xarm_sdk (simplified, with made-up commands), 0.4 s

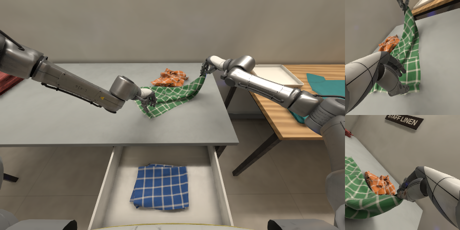R 828 -187 952, 42 31 -85, 68 51 52, 0, tips 18 46 135, 25 57 136, 6 54 136, -11 51 131. L 634 122 855, 1 -1 -100, -89 46 -2, 34, tips 14 -25 134, 25 -76 136, 7 -75 136, -11 -75 132. Base. Head 0 49. Camera 135 -1 1364, 66 0 -75, 0 -100 0
right.set_servo_cartesian([828.1, -187.0, 952.3, 148.5, 0.2, 126.4])
right.set_gripper_position(0)
right.move_thumb(17.7, 46.0, 135.1)
right.move_index(24.7, 56.5, 135.7)
right.move_middle(6.4, 54.5, 136.3)
right.move_ring(-11.3, 51.2, 131.4)
left.set_servo_cartesian([633.6, 122.4, 855.0, -179.1, 0.1, -117.2])
left.set_gripper_position(281)
left.move_thumb(14.3, -24.9, 134.5)
left.move_index(25.4, -76.0, 135.6)
left.move_middle(6.5, -74.6, 135.7)
left.move_ring(-11.1, -75.3, 131.8)
base.move(0.0, 0.0, 0.0)
head.move(-0.1, 48.6)

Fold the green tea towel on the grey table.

right.set_servo_cartesian([828.1, -186.8, 952.3, 148.5, 0.3, 126.4])
right.move_thumb(19.6, 63.8, 128.5)
right.move_index(22.7, 46.8, 131.9)
right.move_middle(5.9, 47.2, 132.7)
right.move_ring(-11.4, 51.5, 131.4)
left.set_servo_cartesian([629.3, 121.6, 841.9, -178.9, -0.2, -130.2])
left.set_gripper_position(265)
left.move_thumb(14.3, -25.9, 134.5)
left.move_index(24.5, -74.5, 135.8)
left.move_middle(6.5, -74.7, 135.7)
left.move_ring(-11.1, -75.4, 131.8)
head.move(0.0, 48.6)
